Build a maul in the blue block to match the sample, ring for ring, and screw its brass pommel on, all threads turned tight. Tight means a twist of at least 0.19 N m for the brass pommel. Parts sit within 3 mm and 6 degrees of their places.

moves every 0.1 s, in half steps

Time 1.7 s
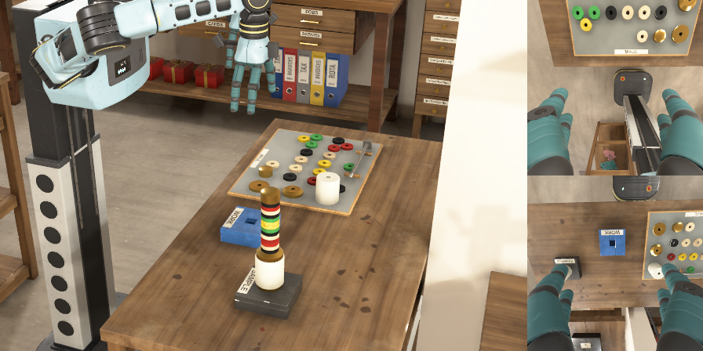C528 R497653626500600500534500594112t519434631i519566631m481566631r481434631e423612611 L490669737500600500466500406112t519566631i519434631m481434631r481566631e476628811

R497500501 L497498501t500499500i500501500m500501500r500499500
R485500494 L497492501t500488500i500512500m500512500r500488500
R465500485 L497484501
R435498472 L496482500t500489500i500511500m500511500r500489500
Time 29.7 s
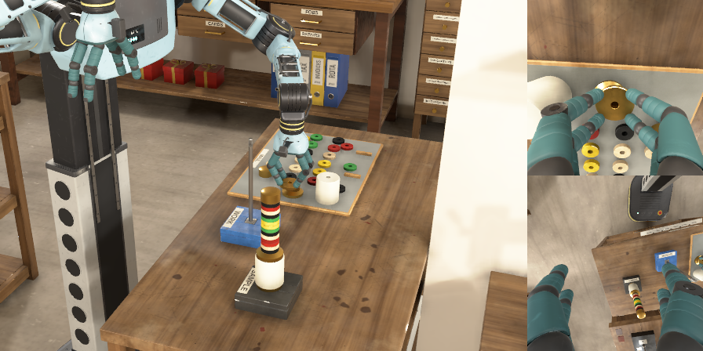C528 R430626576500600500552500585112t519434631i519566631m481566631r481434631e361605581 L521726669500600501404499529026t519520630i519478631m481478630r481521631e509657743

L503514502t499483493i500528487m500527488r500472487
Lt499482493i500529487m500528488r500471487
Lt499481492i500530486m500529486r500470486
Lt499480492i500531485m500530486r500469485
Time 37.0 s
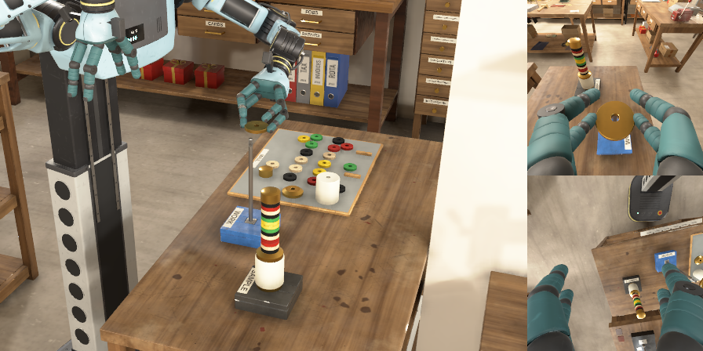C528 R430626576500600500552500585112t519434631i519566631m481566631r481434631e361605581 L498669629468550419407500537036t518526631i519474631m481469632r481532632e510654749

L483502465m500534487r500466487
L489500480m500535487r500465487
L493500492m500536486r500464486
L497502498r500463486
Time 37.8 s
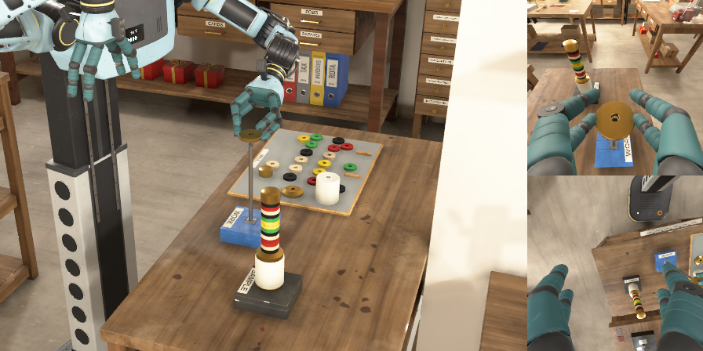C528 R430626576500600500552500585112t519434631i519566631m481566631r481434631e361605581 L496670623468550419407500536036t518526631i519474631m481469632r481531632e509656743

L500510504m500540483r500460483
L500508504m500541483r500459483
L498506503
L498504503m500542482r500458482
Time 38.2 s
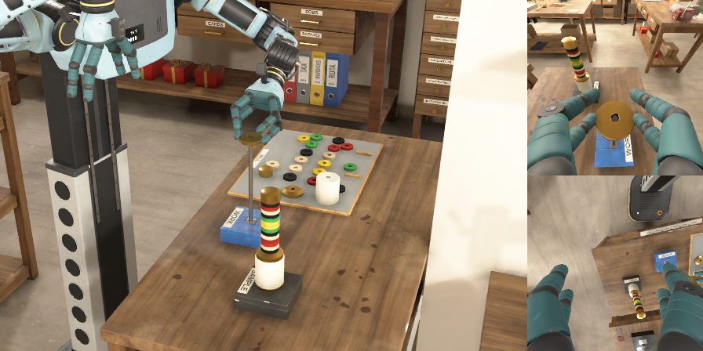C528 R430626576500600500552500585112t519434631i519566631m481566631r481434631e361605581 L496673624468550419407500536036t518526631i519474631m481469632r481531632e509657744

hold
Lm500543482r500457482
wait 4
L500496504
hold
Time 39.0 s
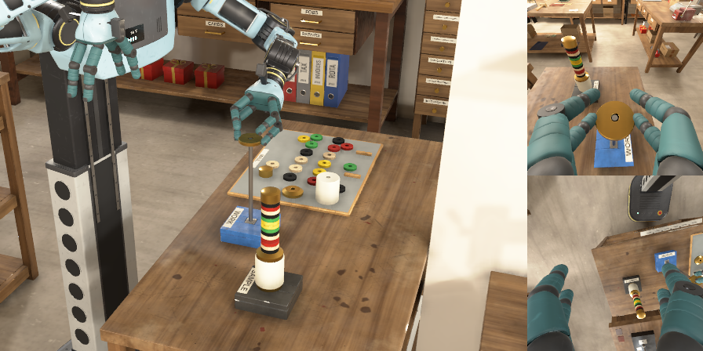C528 R430626576500600500552500585112t519434631i519566631m481566631r481434631e361605581 L496673624468550419407500536036t518526631i519474631m481469632r481531632e509657744

hold
hold
L500500504495500501500
L500502507492500502500
L501506510486500504500
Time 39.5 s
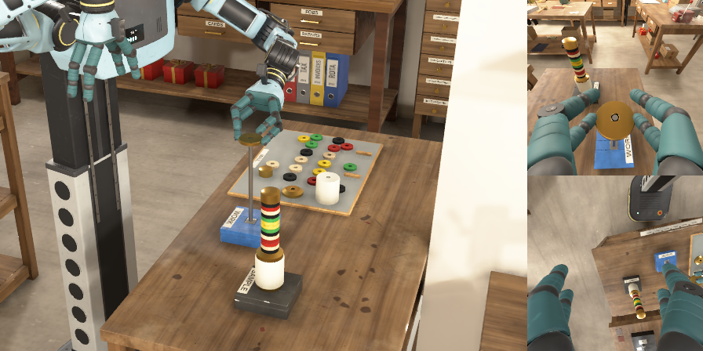C528 R429626576500600500552500585112t519434631i519566631m481566631r481434631e361605581 L496673624468549419407500536036t518526631i519474631m481469632r481531632e508657745

L501506510485500505500
L501510510485500505500
L500512507489500503500
L501516505
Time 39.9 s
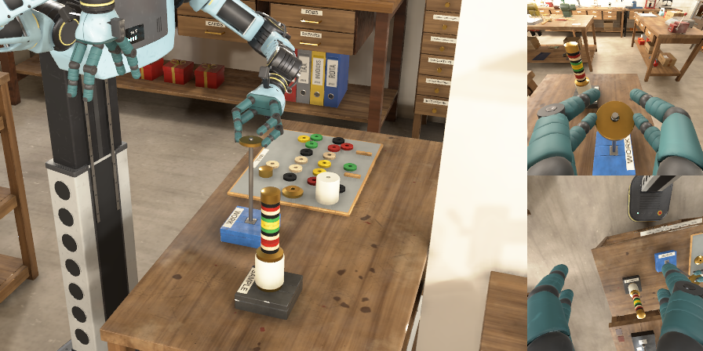C528 R430626576500600500552500585112t519434631i519566631m481566631r481434631e361605581 L496675625467540415407500537036t518526631i519474631m481469632r481531632e506661747

L500518504
L497522501504500500500
L497526498511500497500
L496534495517500494500
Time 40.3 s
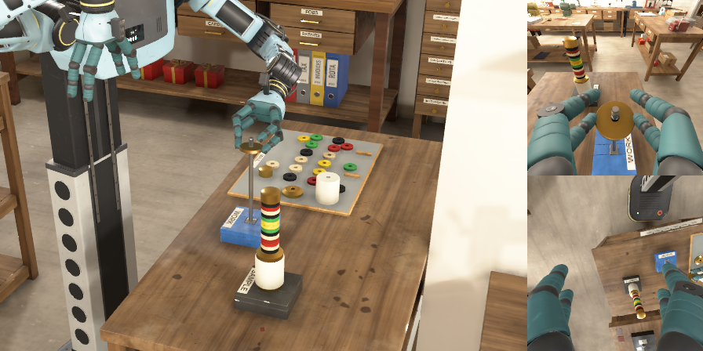C528 R429626576500600500552500585112t519434631i519566631m481566631r481434631e361605581 L496679625467542415407500537036t518526631i519474631m481469632r481531632e505662747

L496544495518500492500e509490480
L497560498
L499574502
L498582503503500499500
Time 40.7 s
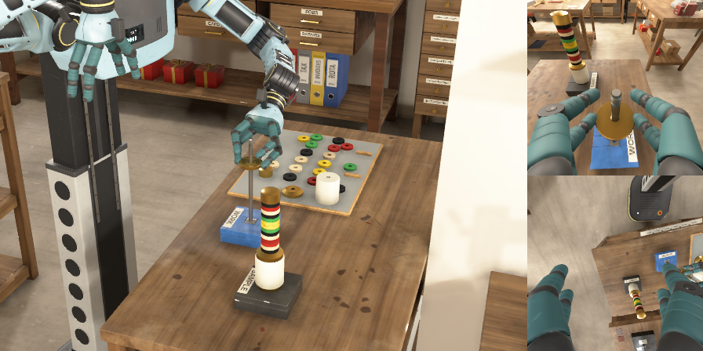C528 R429626576500600500552500585112t519434631i519566631m481566631r481434631e361605581 L496689623468549419407500537036t518526631i519474631m481469632r481531632e505662744

L500584504
L500584504
L498584503
L498584503
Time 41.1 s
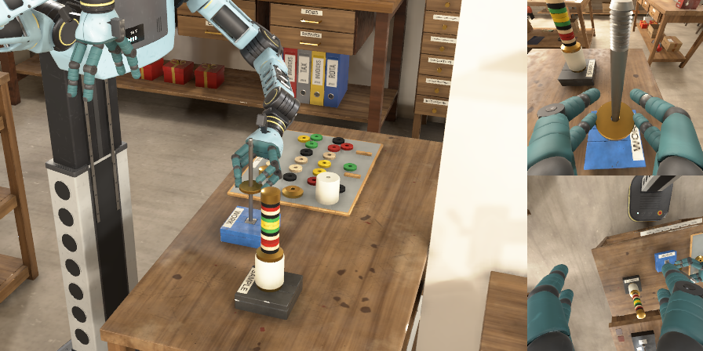C528 R430626576500600500552500585112t519434631i519566631m481566631r481434631e361605581 L496704624468550420407500537036t518526631i519474631m481469632r481531632e500667743

L499582502
L501572503
L500558504
L500540504
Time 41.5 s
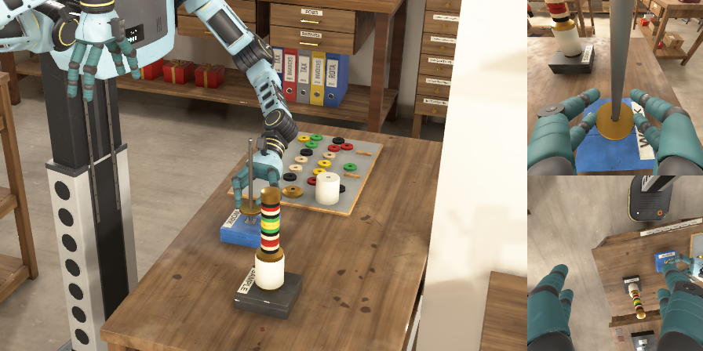C528 R429626576500600500552500585112t519434631i519566631m481566631r481434631e361605581 L496717623468550419407500537036t518526631i519474631m481469632r481531632e495672740

L500528504
L499516502
hold
L498502503
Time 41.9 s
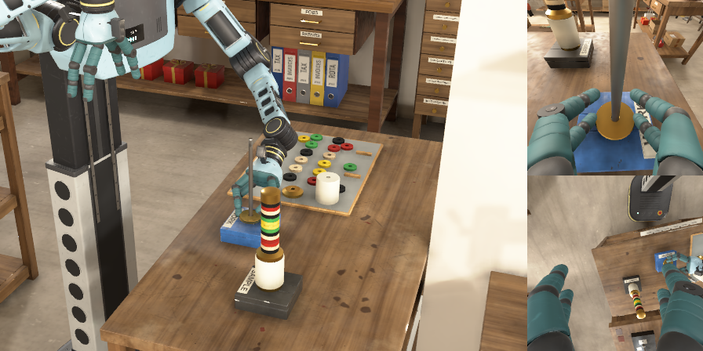C528 R430626576500600500552500585112t519434631i519566631m481566631r481434631e361605581 L496722623468550419407500537036t518526631i519474631m481469632r481531632e493673739

L500500504
hold
hold
hold
L499498502500496500500t500513500i500487500m500532488r500468488
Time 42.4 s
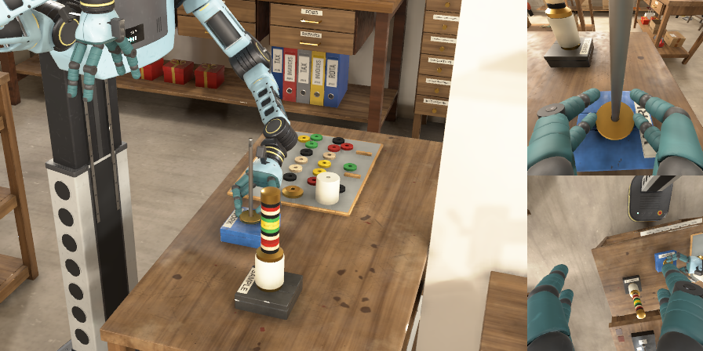C528 R430626576500600500552500585112t519434631i519566631m481566631r481434631e361605581 L496722623468550419407500537036t518526631i519474631m481469632r481531632e493673739

Lt500517500i500483500m500527491r500473491
L498498503500494500500m500525492r500475492e506496506
L500496504500494500500m500523493r500477493
L500496504500492500500m500521494r500479494
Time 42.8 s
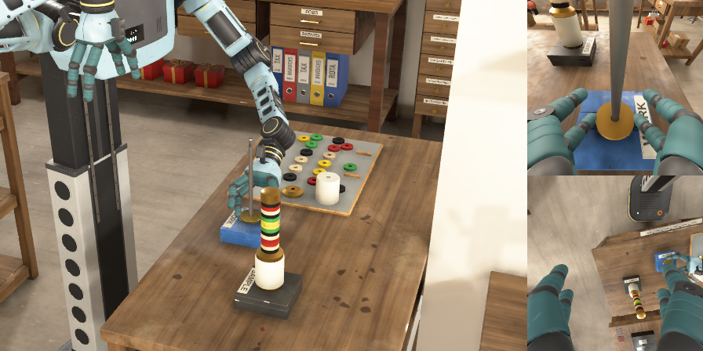C528 R429626576500600500552500585112t519434631i519566631m481566631r481434631e361605581 L496722623471550418406500533068t518542631i519458631m481469631r481532631e494673740

L500496507m500519494r500481494
L503490518498496499500m500516495r500483495
L511480534m500514496r500485495
L520470553m500513496r500487496
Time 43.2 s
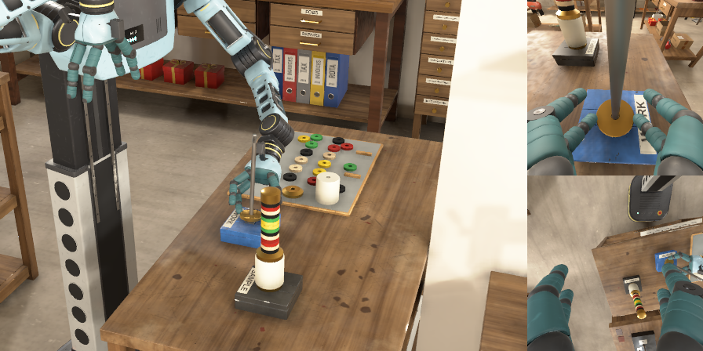C528 R429626576500600501552499585112t519434631i519566631m481566631r481434631e361605581 L497720626474550417405500531069t518542631i519457631m481473630r481527630e495672743

L531462566m500510497r500488497
L548462569500498500500m500488502r500512502
L565464567500496500500m500480503r500520503
L582468566500492500500m500481503r500520503
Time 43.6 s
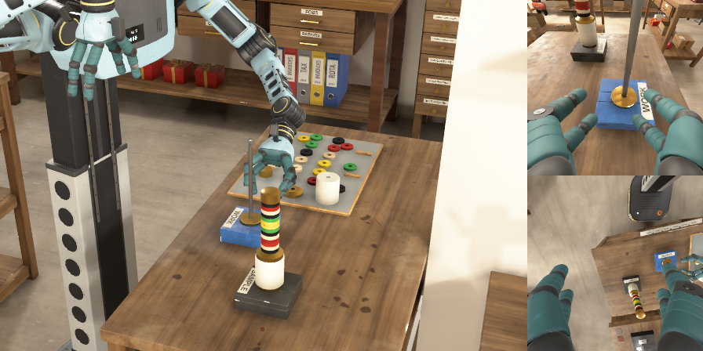C528 R430626576500600500552500585112t519434631i519566631m481566631r481434631e361605581 L506714638475550417404500529069t518543631i519457631m481466631r481534631e498669753

L592472565500490500500m500488501
L598472566500490500500
L600472567499490502500e514474531
L600472567500490500500
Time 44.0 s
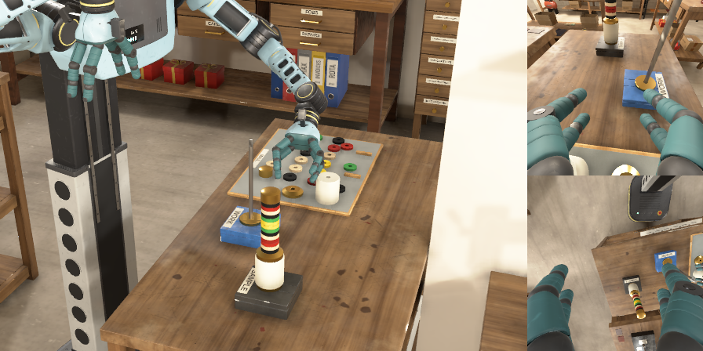C528 R429626576500600500552500585112t519434631i519566631m481566631r481434631e361605581 L524709649480550416403500523069t518543631i519457631m481458631r481542631e500665761

L598476563500490500500
L591488559500490500500
L578504549500492500500
L553522535500494500500
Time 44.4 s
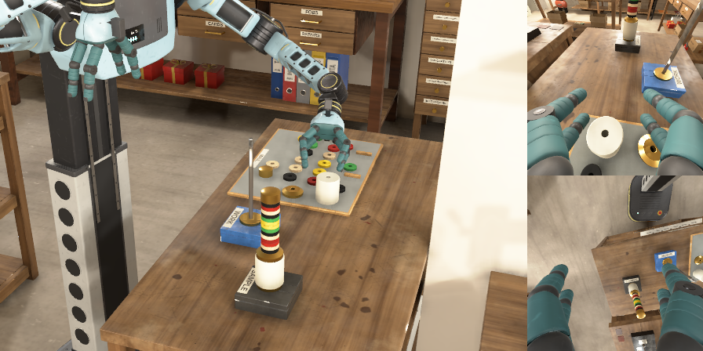C528 R430626576500600500552500585112t519434631i519566631m481566631r481434631e361605581 L540707658485550415402500518069t518542631i519457631m481457631r481542631e501662763

L529530521
L510526510
hold
hold
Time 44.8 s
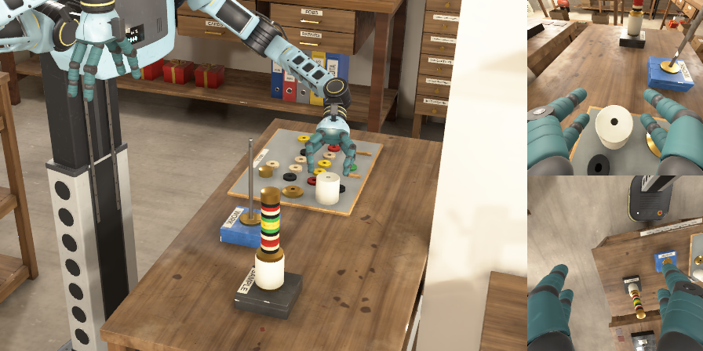C528 R430626576500600500552500585112t519434631i519566631m481566631r481434631e361605581 L543711660485550415401500517069t518543631i519457631m481457631r481542631e501663761

hold
hold
hold
L500498500
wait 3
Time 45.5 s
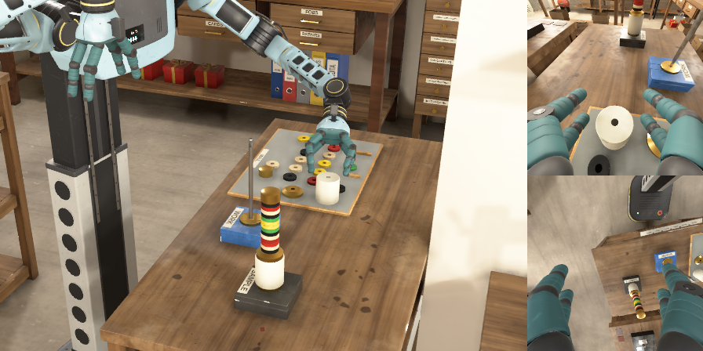C528 R430626576500600500552500585112t519434631i519566631m481566631r481434631e361605581 L543711660486550415401500516069t518542631i519457631m481457631r481542631e501663761

L497508501
L499516502
L499524502
L499524502
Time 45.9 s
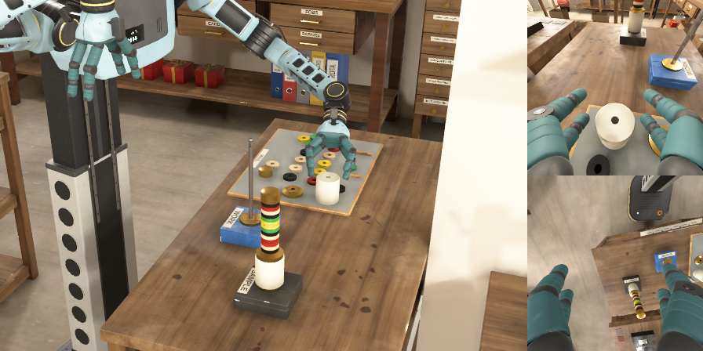C528 R430626576500600500552500585112t519434631i519566631m481566631r481434631e361605581 L543714660485550415401500517069t518543631i519457631m481457631r481542631e500664760

L497522501
L497516501
L499510502
hold
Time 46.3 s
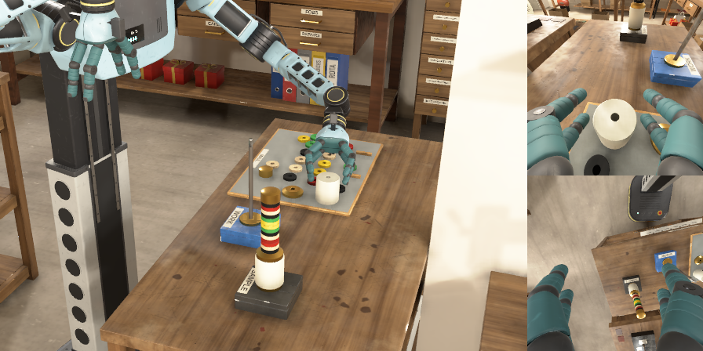C528 R430626576500600500552500585112t519434631i519566631m481566631r481434631e361605581 L543717659486550415401500517069t518542631i519457631m481457631r481542631e500666758

L499502502
hold
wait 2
Lt500488500i500512500m500511500r500489500
Lm500512500
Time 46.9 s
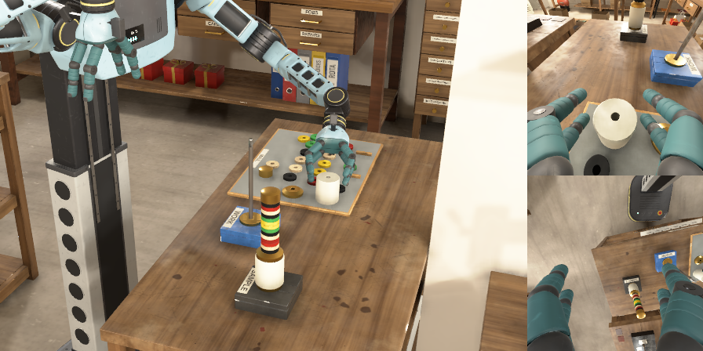C528 R430626576500600500552500585112t519434631i519566631m481566631r481434631e361605581 L543718659486550415401500516069t518542631i519457631m481458631r481542631e500666758

Lt500488500i500512500m500512500r500489500
Lt500499500i500502500m500502500r500498500
Lt500497499i500507499m500509498r500491498
Lt500491498i500515497m500518496r500481496
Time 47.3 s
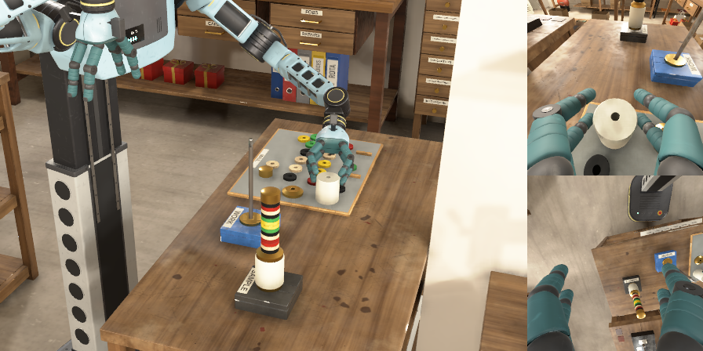C528 R430626576500600500552500585112t519434631i519566631m481566631r481434631e361605581 L543718659486550415401500516046t518531631i519469631m481465632r481535632e500666758

Lt500486496i500522494m500525493r500474493
Li500517495
Li500509497
Lt500508503i500487504m500507500r500492500
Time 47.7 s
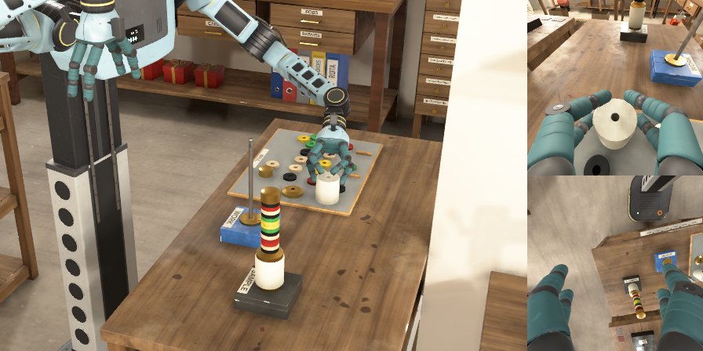C528 R430626576500600500552500585112t519434631i519566631m481566631r481434631e361605581 L543718659486550415401500516012t518517627i519489626m481467631r481534631e500666758

Lm500509500r500491500
Lm500510500r500489500
L497486501m500512499r500487499
L496466500m500514499r500486499
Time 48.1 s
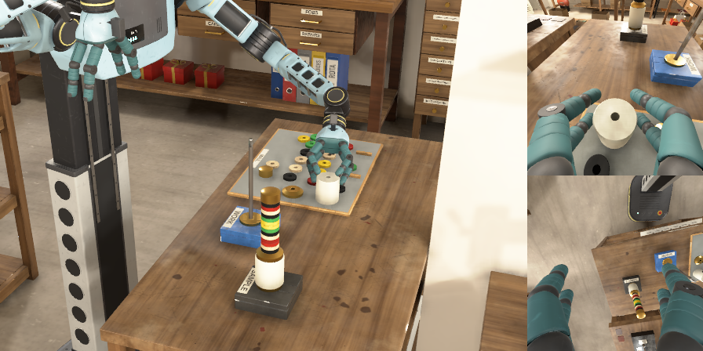C528 R430626576500600500552500585112t519434631i519566631m481566631r481434631e361605581 L543717659486550415401500516035t518526631i519475631m481466632r481534632e500666758

L488438497498502499500m500515498r500484497
L473412494498504499500m500517497r500483497e516464537
L456394488500508500500m500518497r500482496
L443386486500512500500m500520496r500481496
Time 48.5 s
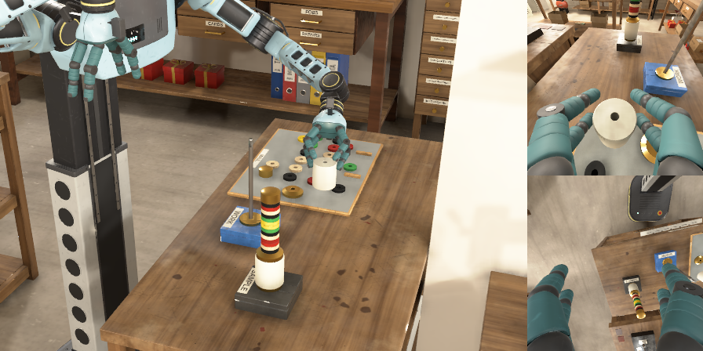C528 R430626576500600500552500585112t519434631i519566631m481566631r481434631e361605581 L540707658485550415402500518036t518526631i519474631m481466632r481534632e502660765

L436384484500514500500m500521495r500479495
L434384483497514501500m500522495r500478495
L432384482497514501500m500524494r500477494
L432384482499514502500m500525494r500476494
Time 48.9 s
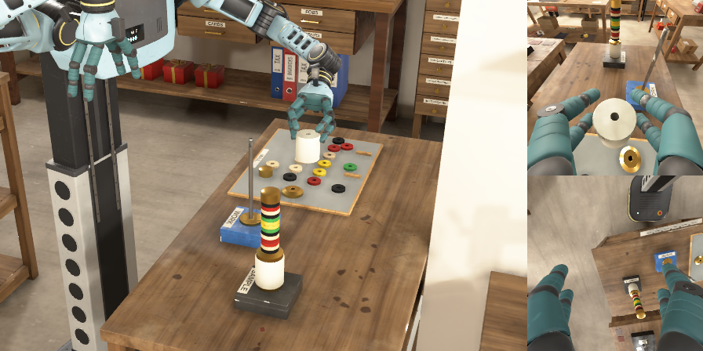C528 R430626576500600500552500585112t519434631i519566631m481566631r481434631e361605581 L527684655478550416403500525036t518526631i519474631m481466632r481533632e505653769

L432382482499514502500m500526493r500475493
L433384480500514500500m500527493r500474493
L432394477500514500500m500529492r500473492
L429408471498512499500m500530491r500471491
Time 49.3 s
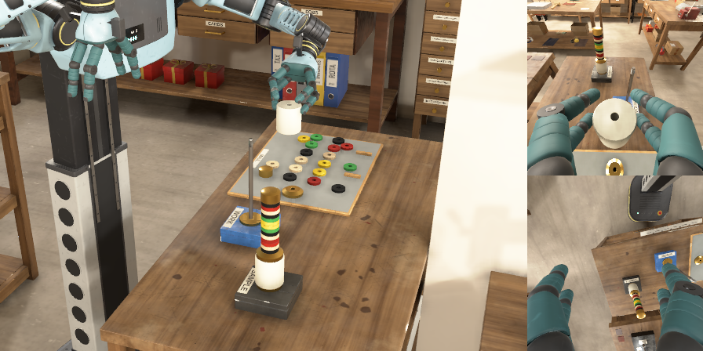C528 R430626576500600500552500585112t519434631i519566631m481566631r481434631e361605581 L516665652472551419406500533036t518526631i519474631m481466632r481533632e508648769

L434432467497508501500m500531491r500470491e521482471
L445460468m500532490r500469490e516492472
L461480475m500533489
L476492486m500534489r500467489
